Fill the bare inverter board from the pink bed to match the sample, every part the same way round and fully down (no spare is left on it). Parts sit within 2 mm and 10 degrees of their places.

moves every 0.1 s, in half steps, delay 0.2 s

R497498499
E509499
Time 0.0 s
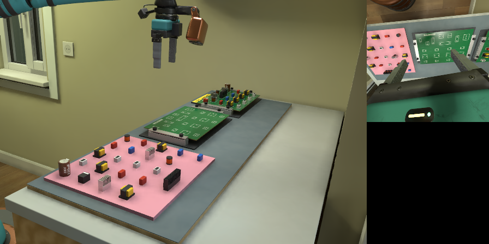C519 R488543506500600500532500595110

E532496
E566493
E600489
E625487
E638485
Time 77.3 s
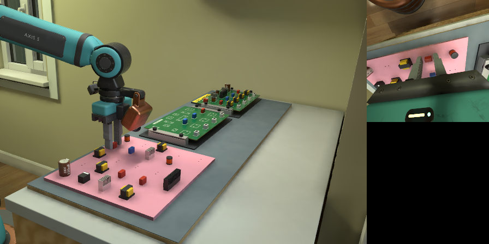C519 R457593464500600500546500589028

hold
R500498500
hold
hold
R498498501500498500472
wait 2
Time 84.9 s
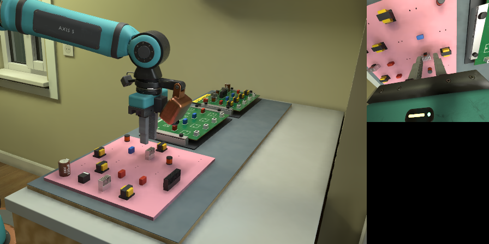C519 R481583451500600501546499589028

R449510378
R459516402
R470516432
R483512462
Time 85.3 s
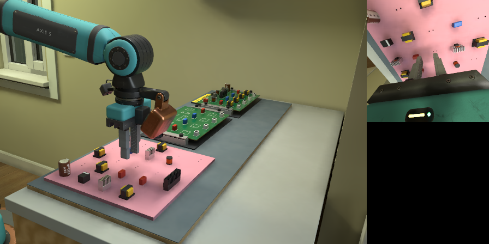C519 R472585430500600501546499589028

hold
hold
hold
hold
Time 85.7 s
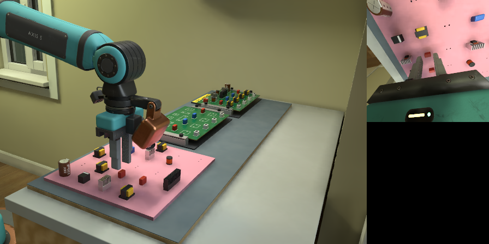C519 R470587424500600500546500589028

hold
R498498501
hold
R499498503
hold
hold
R498498501
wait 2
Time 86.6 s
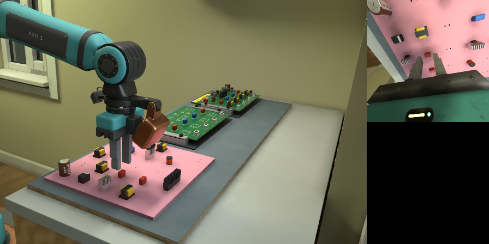C519 R470587424500600500546500589028

R498506501
R497514499
R497522499500498500500
R497526499
R496526502
R498522501
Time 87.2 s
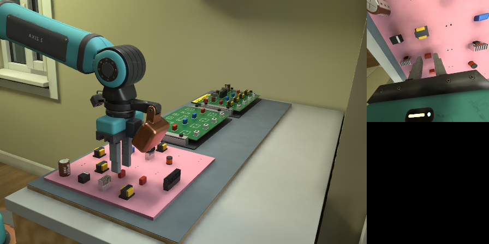C519 R470589424500600500545500589028

R498514501
hold
hold
hold
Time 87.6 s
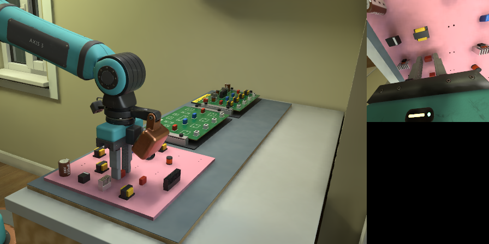C519 R469593424500600500545500589028

hold
R499498503500500500472
hold
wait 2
R498492501
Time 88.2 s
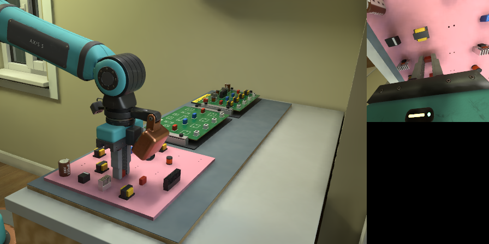C519 R469593424500600500545500589017

R498482501
R498464505500498500500
R500444513500492500500
R504436536500478500500
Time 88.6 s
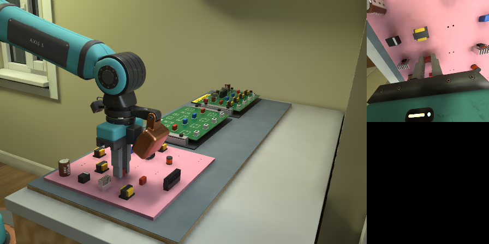C519 R469592424500600500545500589017

R510446566500460500500
R517464600500440500500
R521482627500424500500
R525492641502416499500
